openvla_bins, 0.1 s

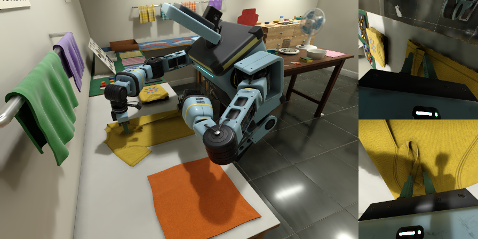R -260 47 906, 2 75 66, 34 62 -71, 26. L 17 -42 1009, -18 26 95, 28 94 -21, 26. Base. Camera 1349, -5 -82 -56

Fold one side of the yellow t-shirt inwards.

129 129 125 123 129 126 69 130 130 123 125 129 127 68 128 128 128
